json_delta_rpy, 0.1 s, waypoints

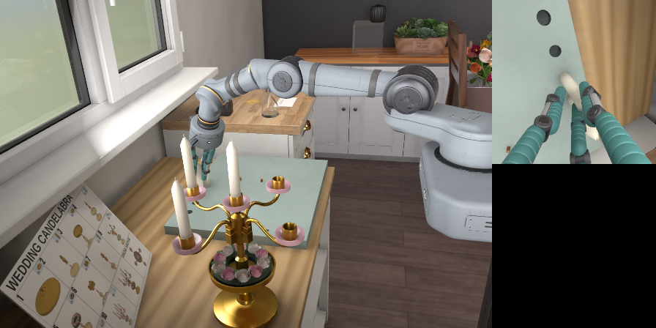R 785 -250 116, 31 -21 -93, 87 46 18, 25. Camera 263 933 746, 27 -86 -43, -96 -27 -7

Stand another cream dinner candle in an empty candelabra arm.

{"arm": {"position": {"x": 0.0, "y": 0.0, "z": 20.0}, "rotation": {"roll": 0.0, "pitch": 0.1, "yaw": 0.2}, "grip": 0.13}}
